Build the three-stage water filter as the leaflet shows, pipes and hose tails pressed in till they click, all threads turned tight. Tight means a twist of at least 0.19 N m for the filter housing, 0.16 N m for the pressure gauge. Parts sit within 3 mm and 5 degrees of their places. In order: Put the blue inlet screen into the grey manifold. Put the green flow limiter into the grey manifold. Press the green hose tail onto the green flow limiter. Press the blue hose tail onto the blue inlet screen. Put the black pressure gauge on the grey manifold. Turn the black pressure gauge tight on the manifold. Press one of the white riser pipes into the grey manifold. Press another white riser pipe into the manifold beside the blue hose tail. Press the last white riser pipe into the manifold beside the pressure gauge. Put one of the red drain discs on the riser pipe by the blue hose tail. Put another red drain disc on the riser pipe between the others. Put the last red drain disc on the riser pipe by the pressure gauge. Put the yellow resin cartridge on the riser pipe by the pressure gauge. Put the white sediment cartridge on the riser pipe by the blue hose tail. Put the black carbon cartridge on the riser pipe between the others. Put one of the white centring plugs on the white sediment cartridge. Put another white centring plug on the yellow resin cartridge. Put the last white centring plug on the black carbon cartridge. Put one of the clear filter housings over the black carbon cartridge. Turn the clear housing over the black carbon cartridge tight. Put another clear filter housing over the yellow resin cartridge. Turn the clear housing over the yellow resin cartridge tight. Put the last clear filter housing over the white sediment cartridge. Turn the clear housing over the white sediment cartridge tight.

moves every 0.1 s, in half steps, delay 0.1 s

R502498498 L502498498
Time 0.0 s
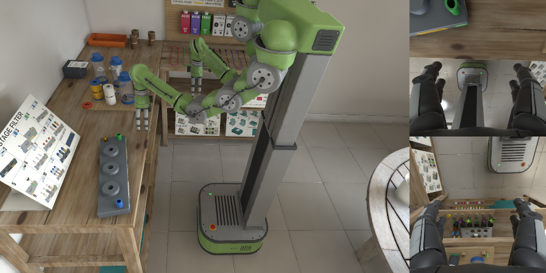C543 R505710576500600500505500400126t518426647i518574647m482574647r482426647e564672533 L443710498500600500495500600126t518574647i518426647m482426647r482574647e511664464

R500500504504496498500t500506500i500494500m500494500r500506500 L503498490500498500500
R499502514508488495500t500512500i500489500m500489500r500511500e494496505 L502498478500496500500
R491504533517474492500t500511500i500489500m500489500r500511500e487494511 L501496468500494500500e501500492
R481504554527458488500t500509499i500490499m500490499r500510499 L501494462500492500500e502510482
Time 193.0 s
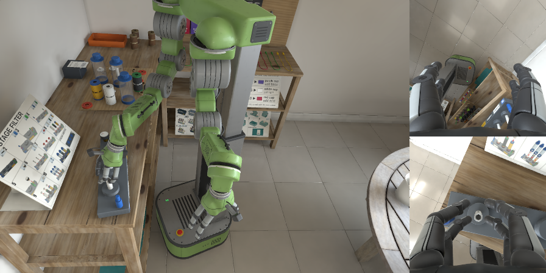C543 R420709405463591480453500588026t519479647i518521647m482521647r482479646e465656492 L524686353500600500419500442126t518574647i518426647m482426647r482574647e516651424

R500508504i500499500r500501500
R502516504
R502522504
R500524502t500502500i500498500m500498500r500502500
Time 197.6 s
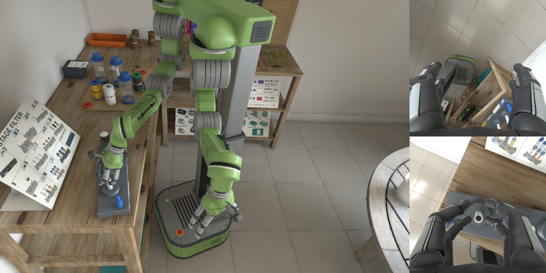C543 R420710406463591480453500588026t519479647i518521647m482521646r482479646e465656493 L524686353500600500419500442126t518574647i518426647m482426647r482574647e516651424

R464472560509504491500
R453480582513506489500
R448488594514506484500
R448490596514506484500
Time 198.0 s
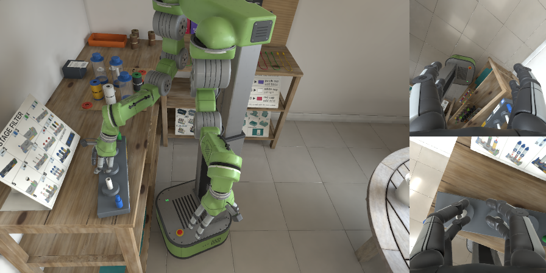C543 R413705418468594487455497589029t519477647i518523647m482523646r482477646e463656497 L524686353500600500419500442126t518574647i518426647m482426647r482574647e516651424

R451494598516508484500
R453496600516508484500
R455498600514508484500
R459500601514508484500
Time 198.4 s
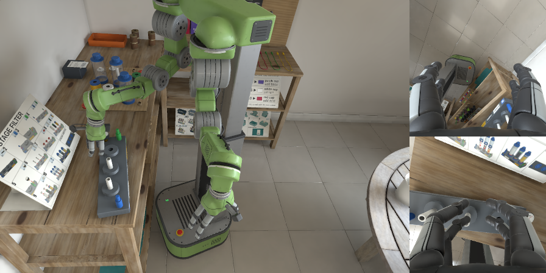C543 R400704441481598499459493591029t519477647i518523647m482523646r482477646e458652504 L524686353500600500419500442126t518574647i518426647m482426647r482574647e516651424

R461500603514506484500
R464500607512506485500
R468498606512508485500e482492520
R472498606512508483500e480492516
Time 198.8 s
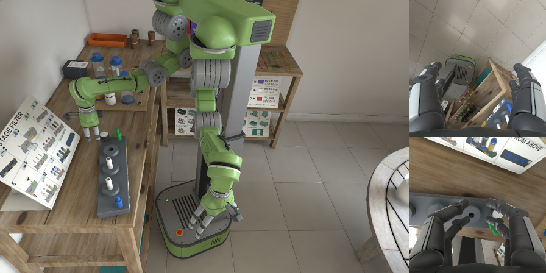C543 R393704461491599508462490592029t519477647i518523647m482523646r482477646e455650508 L524686353500600500419500442126t518574647i518426647m482426647r482574647e516651424

R474498608512508483500e480492518
R478498607512510485500e480500518
R480498607511510487500e482502518
R480496607511510487500e480496518
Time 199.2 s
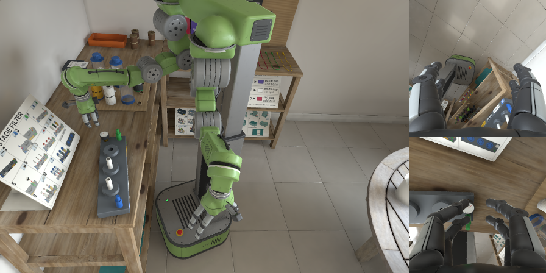C543 R387703484504599516467486593029t519477647i518523647m482523646r482477646e451649512 L524686353500600500419500442126t518574647i518426647m482426647r482574647e516651424

R484496608511512489500e480494518
R486496608511514489500e480494520
R486494608511514491500e480492520
R486492608511514495500e480492522
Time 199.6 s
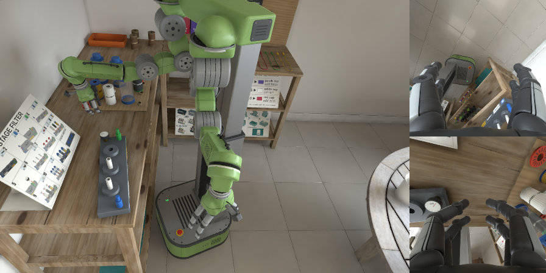C543 R383703507515596521474483595029t519477647i518523647m482523646r482477646e447648516 L524686353500600500419500442126t518574647i518426647m482426647r482574647e516651424

R488488608512516497500
R490486608512520499500
R490484606512522503500
R490482606513522507500
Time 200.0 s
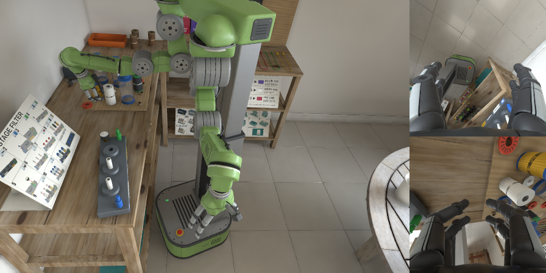C543 R380700531522594526485477596029t519477647i518523647m482523646r482477646e443646522 L524686353500600500419500442126t518574647i518426647m482426647r482574647e516651424

R490478606513524509500
R490476606513526513500
R489474604512528517500
R489474602512530519500
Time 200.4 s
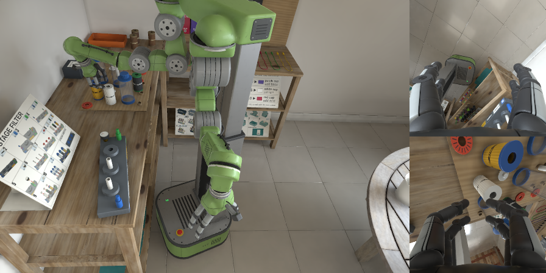C543 R377696554522593530505468595029t519477647i518523647m482523646r482477646e440646528 L524686353500600500419500442126t518574647i518426647m482426647r482574647e516651424

R491472600510530519500e489506531
R493472597508530521500e490508533
R493474595509530523500
R492474593509528523500
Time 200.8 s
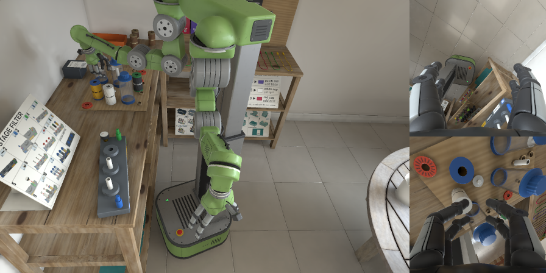C543 R374690579515594531534465587029t519477647i518523647m482523646r482477646e437647537 L524686353500600500419500442126t518574647i518426647m482426647r482574647e516651424

R494474593507528523500
R496478591505528526500
R496480593503530526500
R497482597501530526500
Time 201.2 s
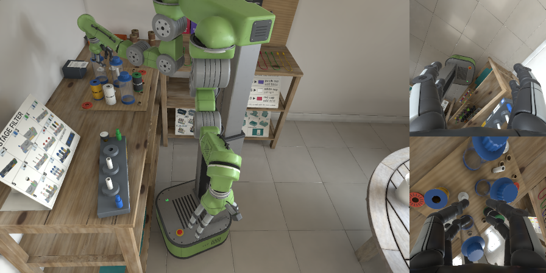C543 R373685599506595532558471576029t519477647i518523647m482523646r482477646e435645546 L524686353500600500419500442126t518574647i518426647m482426647r482574647e516651424

R497488601499528524500
R498494605499528524500
R500506607497526525500
R502522604496524523500
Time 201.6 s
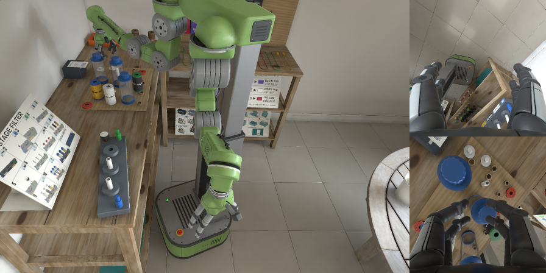C543 R371684618498595530575482564029t519477647i518523647m482523646r482477646e433642555 L524686353500600500419500442126t518574647i518426647m482426647r482574647e516651424

R502544592496522521500
R500564576496518517500
R500578554497512512500
R502580534501506510500
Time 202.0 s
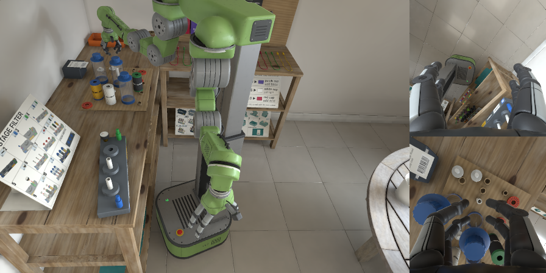C543 R371695640489596525587497550029t519477647i518523647m482523646r482477646e431641570 L524686353500600500419500442126t518574647i518426647m482426647r482574647e516651424

R502570516501504506500
R501552506
R500536500
R500524498
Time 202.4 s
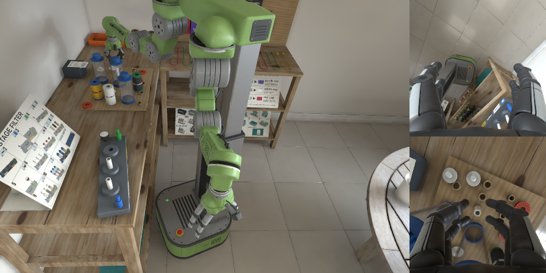C543 R371709644487596525588499547029t519477647i518523647m482523646r482477646e431645571 L524686353500600500419500442126t518574647i518426647m482426647r482574647e516651424

R500512498
R502504500
R502500500
hold
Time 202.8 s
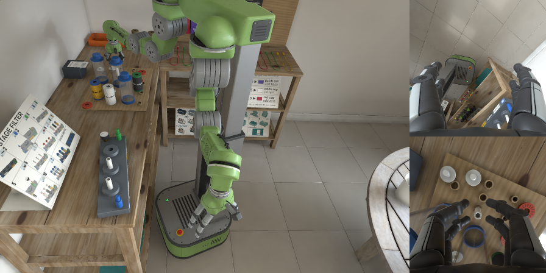C543 R371712644487596525588499547029t519477647i518523647m482523646r482477646e431645571 L524686353500600500419500442126t518574647i518426647m482426647r482574647e516651424

hold
hold
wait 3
R504498496
hold
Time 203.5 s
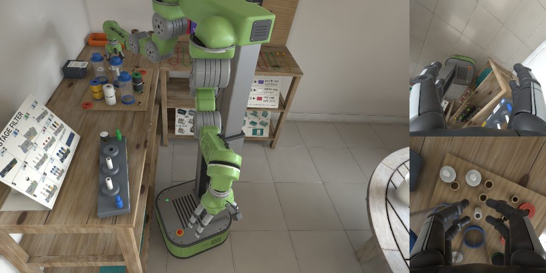C543 R371712644487596526588499547029t519477647i518523647m482523646r482477646e431646571 L524686353500600500419500442126t518574647i518426647m482426647r482574647e516651424

hold
hold
hold
R504510498500500502500
R504522498
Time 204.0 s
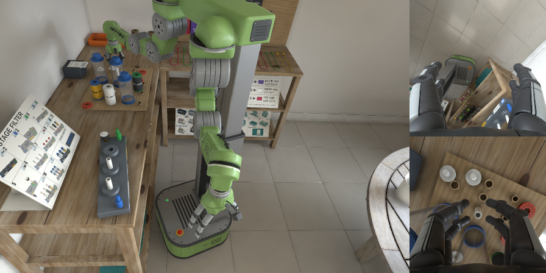C543 R371712644487596526588500547029t519477647i518523647m482523646r482477646e432646571 L524686353500600500419500442126t518574647i518426647m482426647r482574647e516651424

R504532500
R502532500t500502500i500498500m500498500r500502500
R502526498t500505499i500494499m500495499r500505499
R502518498t500501500i500499500m500498500r500502500
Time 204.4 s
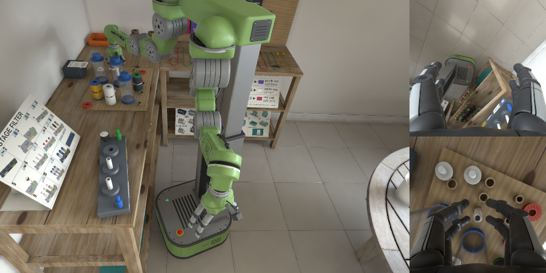C543 R371719644486596525588500547029t519478647i518522647m482523646r482477646e432648571 L524686353500600500419500442126t518574647i518426647m482426647r482574647e516651424

hold
hold
Ri500501500
Rt500503500i500497500m500498500r500502500
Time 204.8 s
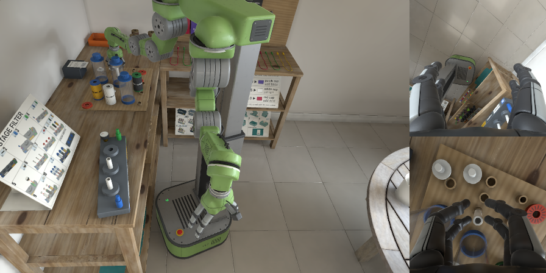C543 R371721644486596526588500547026t519479647i518521647m482520646r482480646e431648571 L524686353500600500419500442126t518574647i518426647m482426647r482574647e516651424

Rt500506500i500495500m500496500r500504500
Rr500504500
Rt500506500i500495500m500496500r500504500
Rt500506500i500495500m500496500r500504500
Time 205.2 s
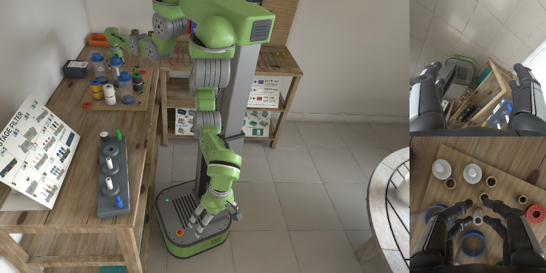C543 R371721644486596526588500547015t519485647i518516647m482517646r482483646e431648571 L524686353500600500419500442126t518574647i518426647m482426647r482574647e516651424

Rt500506500i500495500m500501500r500500501
Rt500506500i500495500m500501500r500499500
Rt500506500i500495500
Rt500505500i500495500
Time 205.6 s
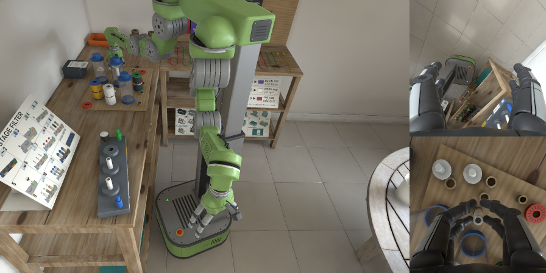C543 R371721644486596526588500547001t519493647i518510647m482518647r482483647e431648571 L524686353500600500419500442126t518574647i518426647m482426647r482574647e516651424

Ri500495500
Rt500502499i500498499m500498499r500502499
Rt500506497i500492496m500492497r500509497
Rt500505497i500494497m500494498r500507498
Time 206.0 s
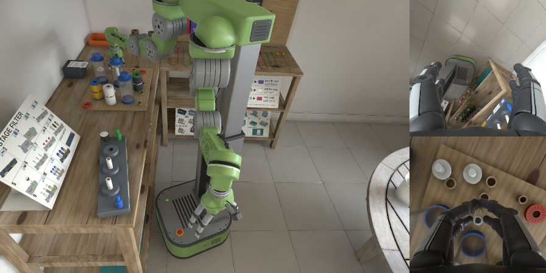C543 R371721644486596526588500547000t519495647i518508647m482517646r482483646e431648571 L524686353500600500419500442126t518574647i518426647m482426647r482574647e516651424

Rt500504498
Rm500495499
R502496498
R502484498i500495498
R502470500
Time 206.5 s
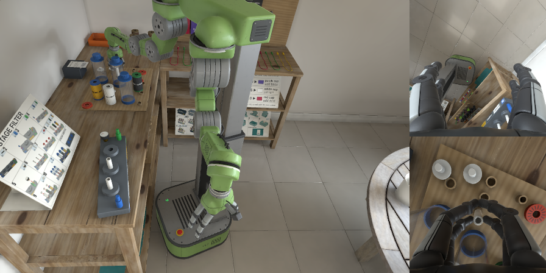C543 R371721644486596526588500547000t519496646i518508646m482516646r482485646e431648571 L524686353500600500419500442126t518574647i518426647m482426647r482574647e516651424

R504454500i500496498e504496496
R504440498t500503498e502492496
R497420494500498498500e498480498
R494406487498494496500
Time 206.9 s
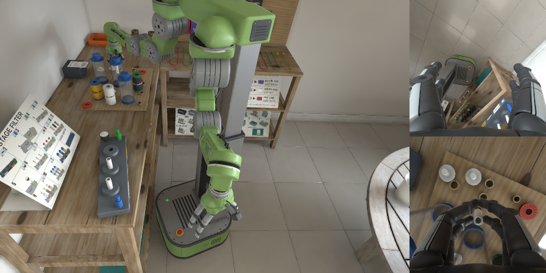C543 R371710643486596526588500548000t519496646i518508646m482516646r482484646e432646570 L524686353500600500419500442126t518574647i518426647m482426647r482574647e516651424

R487398477497490494500t500503499
R480398468495486491500
R473404453492480487500
R467416437490474485500
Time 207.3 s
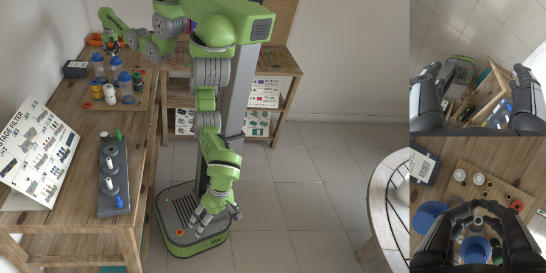C543 R367689638489597523583497555000t519495646i518508646m482516646r482484646e428636569 L524686353500600500419500442126t518574647i518426647m482426647r482574647e516651424

R463432424488470485500
R464446413486468485500
R467462405484468486500t500502499
R471474399485470488500
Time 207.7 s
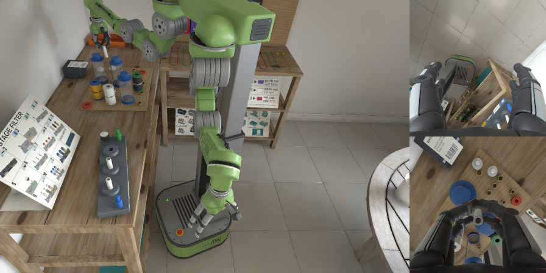C543 R361677623494599515571494571000t519495646i518508646m482516646r482484646e423628566 L524686353500600500419500442126t518574647i518426647m482426647r482574647e516651424

R476486394485474490500e482490466
R482496391485476492500i500497499e488506463
R488506391485478494500e496510460
R494510390485480496500
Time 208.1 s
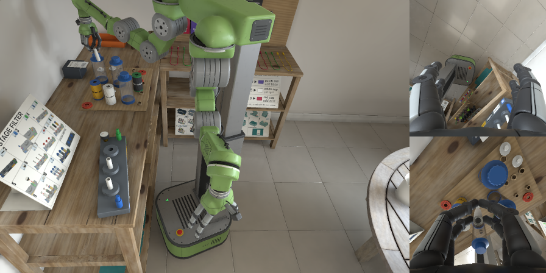C543 R355674598500600503552497585000t519495646i518508646m482516646r482484646e420627556 L524686353500600500419500442126t518574647i518426647m482426647r482574647e516651424

R500516389488482497500
R504518391488484497500
R506522391488486497500i500496498
R506524391488486497500e515516456
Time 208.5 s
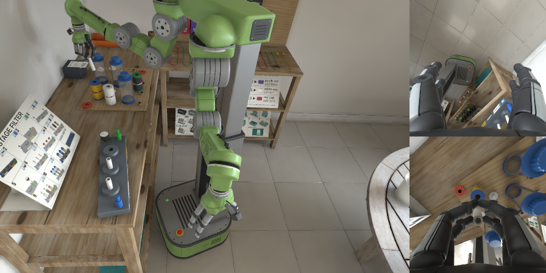C543 R354677577502600496542502591000t519495646i518508646m482516646r482484646e422628548 L524686353500600500419500442126t518574647i518426647m482426647r482574647e516651424

R508526392490484499500e517520458
R510526392490484499500e519518458
R512524392490484499500e518516460
R514524394490482499500i500497499e518516462
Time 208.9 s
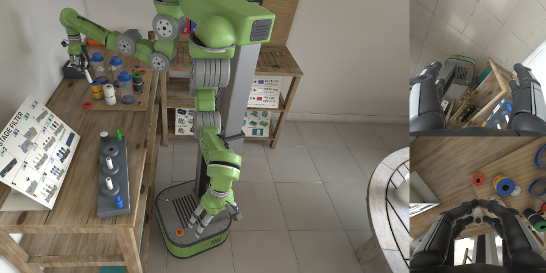C543 R356682553503599490532508595000t519495646i518508646m482516646r482484646e427632538 L524686353500600500419500442126t518574647i518426647m482426647r482574647e516651424

R516524392492480499500e516514462
R516520394492478499500e514514464
R518520393492476499500e512514464
R518518395492476499500e512512466
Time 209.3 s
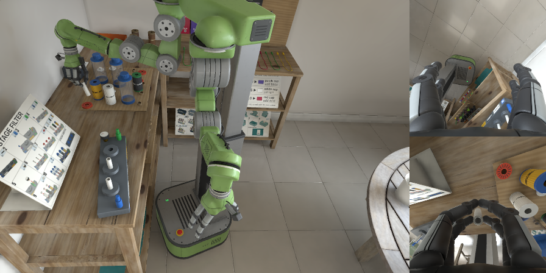C543 R360688527506599485515514598000t519495646i518508646m482516646r482484646e432637528 L524686353500600500419500442126t518574647i518426647m482426647r482574647e516651424

R522516395492474501500e514514466
R527514396492470503500e519516468
R533514398492470505500e525526469 Le500498500
R539514401493470507500e529534471
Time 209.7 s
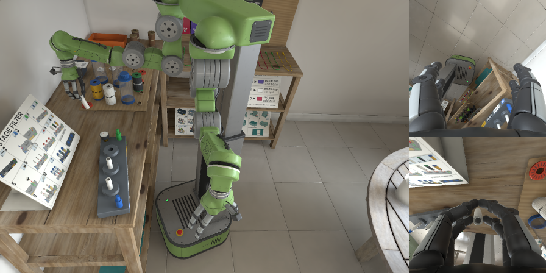C543 R365691504508598482494519598000t519495646i518508646m482516646r482484646e437641521 L524686353500600500419500442126t518574647i518426647m482426647r482574647e516651424

R550514404495470511500e541536473
R556516409498470514500e550540478 Le500500498
R565516414498472516500e559546485 Le500496500
R572518420498476518500e568546492
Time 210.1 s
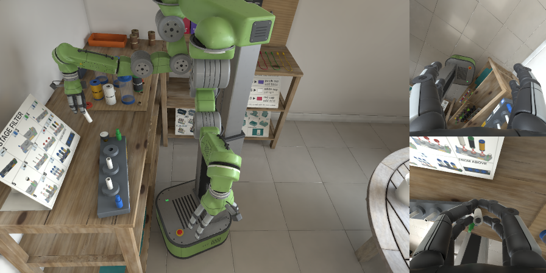C543 R374694485504598482473519594000t519495646i518508646m482516646r482484646e444647517 L524686353500600500419500442126t518574647i518426647m482426647r482574647e516651424

R578520427500478522500
R583524432503480524500
R582524441503484524500
R577524449503486524500
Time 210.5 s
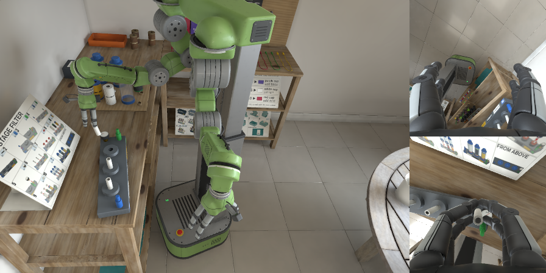C543 R393699467489598483453510588000t519495646i518508646m482516646r482484646e465658518 L524686353500600500419500442126t518574647i518426647m482426647r482574647e516651424

R564524461504488520500
R549524472504492514500
R530520485501496508500
R515516492498498504500
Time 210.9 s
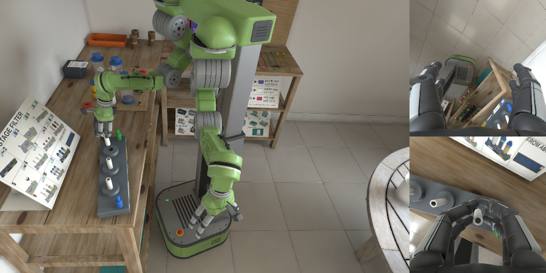C543 R405705459477596484446501584000t519495646i518508646m482516646r482484646e473662523 L524686353500600500419500442126t518574647i518426647m482426647r482574647e516651424

R506510497
R502508502500500500500
hold
R500504502
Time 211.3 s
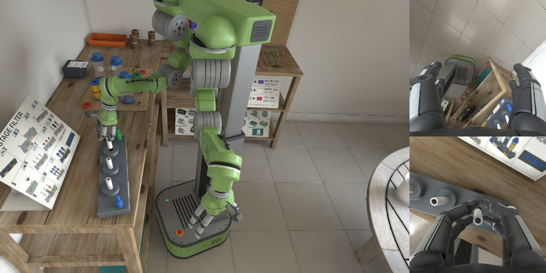C543 R406707458475596484445500584000t519495646i518508646m482516646r482484646e473662523 L524686353500600500419500442126t518574647i518426647m482426647r482574647e516651424

hold
R500502502
hold
hold
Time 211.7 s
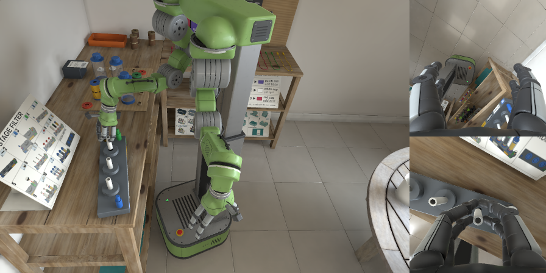C543 R406708458476596484445500584000t519495646i518508646m482516646r482484646e473662523 L524686353500600500419500442126t518574647i518426647m482426647r482574647e516651424

R502500502
hold
hold
R500500502
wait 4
R500500504
hold
R500500504
hold
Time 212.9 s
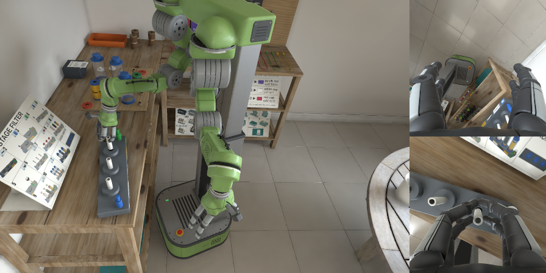C543 R406708458476596484445500584000t519495646i518508646m482516646r482484646e473663524 L524686353500600500419500442126t518574647i518426647m482426647r482574647e516651424

hold
hold
R498504502
R498510504
R498512504
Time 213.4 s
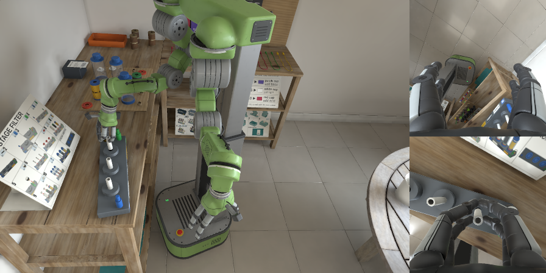C543 R406709458476596484445500584000t519495646i518508646m482516646r482484646e473663523 L524686353500600500419500442126t518574647i518426647m482426647r482574647e516651424

R500512502
R500514500
R500516502
R502516502
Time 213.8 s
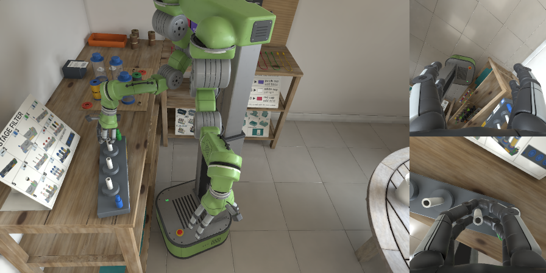C543 R406712458476596484445500584000t519495646i518508646m482516646r482484646e473664524 L524686353500600500419500442126t518574647i518426647m482426647r482574647e516651424

R502512502
hold
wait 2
Rt500501499i500498499r500504499
Rt500494500i500504500m500498500r500501500
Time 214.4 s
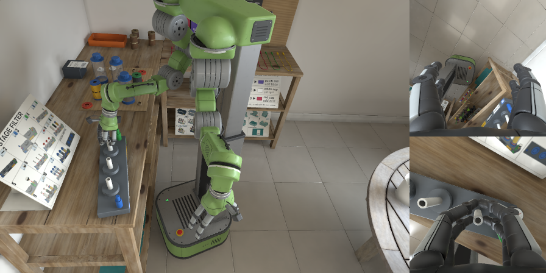C543 R406714458476596484445500584000t519495646i518508646m482516646r482484646e474664524 L524686353500600500419500442126t518574647i518426647m482426647r482574647e516651424

Rt500487500i500510500m500502500r500497500
Rt500485500i500512501m500503500r500496500
Rt500490500m500503500
hold
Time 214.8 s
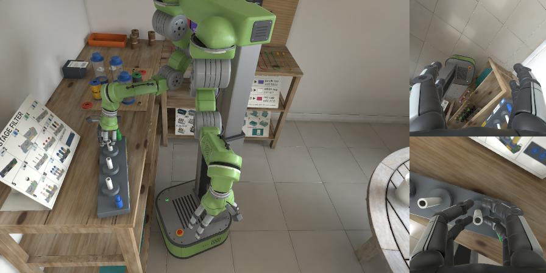C543 R406714458476596484445500584020t519482646i518518647m482518647r482481646e474664524 L524686353500600500419500442126t518574647i518426647m482426647r482574647e516651424

R502494502
R502482502
R502476502i500498499m500499500r500501500
R502476502t500504499i500492498m500493498r500507498
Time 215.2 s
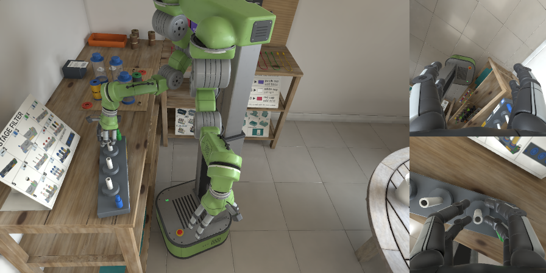C543 R406712458475596484445500584025t519479646i518520647m482520647r482480647e474663524 L524686353500600500419500442126t518574647i518426647m482426647r482574647e516651424

R500482502t500501500i500497500m500498500r500502500
R500490502t500502500i500496499m500496499r500504499
Rt500507497i500490496m500489496r500511496
Rt500501500i500499500m500499500r500501500
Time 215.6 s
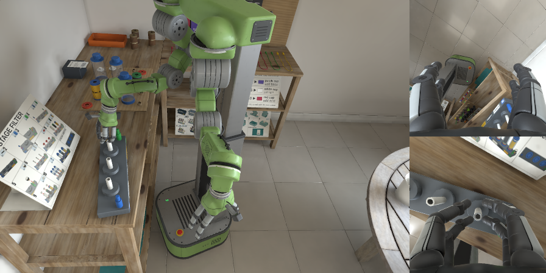C543 R406709459476596484445500584019t519481646i518516646m482516646r482484646e474663524 L524686353500600500419500442126t518574647i518426647m482426647r482574647e516651424

Rt500503499i500495499m500495499r500504499
Rt500497502i500504503m500504503r500496503
Rt500502502i500499502m500499502r500501502
Ri500498502m500498502
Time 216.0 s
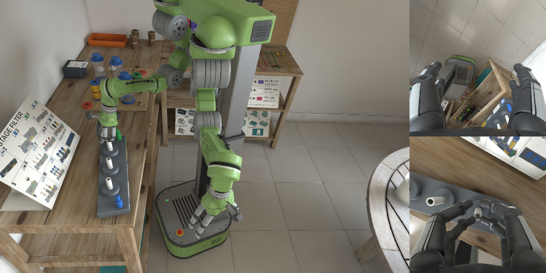C543 R406709458476596484445500584012t519484646i518512646m482512646r482487646e473663524 L524686353500600500419500442126t518574647i518426647m482426647r482574647e516651424

Rt500504500i500496500m500496500r500504500
Rt500506500i500494500m500494500r500505500
Rt500506500i500494500m500494500r500505500
Rt500505500r500505500
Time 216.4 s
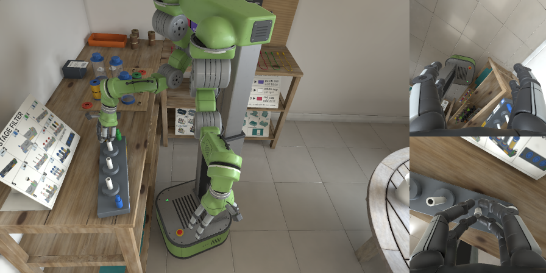C543 R406709458476596484445500584000t519490647i518507647m482507647r482492647e473663524 L524686353500600500419500442126t518574647i518426647m482426647r482574647e516651424

Rt500505500r500504500
Rt500506497i500491496m500491496r500509496
R500502502t500512494i500483491m500483491r500517491
R500508502t500505497i500491496m500491496r500508496
R500512502t500504499i500494498m500493498r500506498
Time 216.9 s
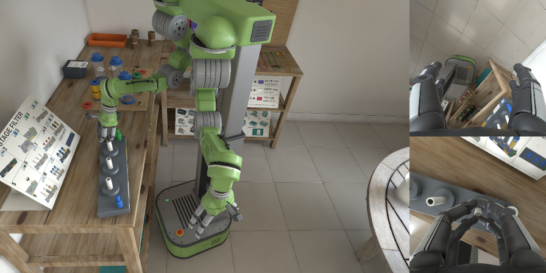C543 R406709458476596484445500584000t519494646i518505647m482505647r482494647e473663524 L524686353500600500419500442126t518574647i518426647m482426647r482574647e516651424

R500516502t500503499m500494498
R500522502m500495498r500506498
R500528504i500494497r500505498
R498530504m500495498r500505498
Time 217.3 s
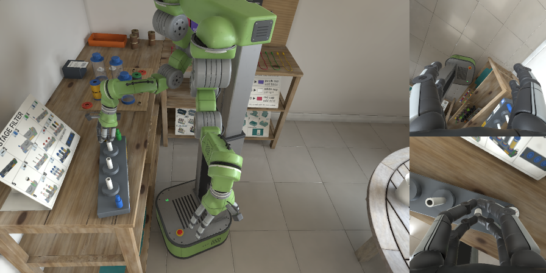C543 R406710458475595483445500584000t519493647i518505647m482505646r482494646e473663523 L525686353500600500419500442126t518574647i518426647m482426647r482574647e516651424

R498530504i500495497m500495498
R500526504t500503498m500496499r500505499
R500514504r500504499
R500506504
